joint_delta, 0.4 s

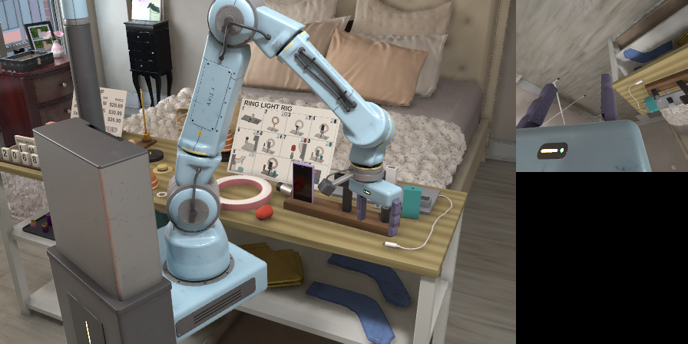R joints 37 11 -24 123 -8 55 -73, 255 -319 258, 0 0 -100, 11 99 0, 72. Torso joints 482. Base. Camera -589 -909 827, 62 66 -42, 72 -69 -2

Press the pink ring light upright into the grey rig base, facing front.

R348471533601508408835496 B500500500
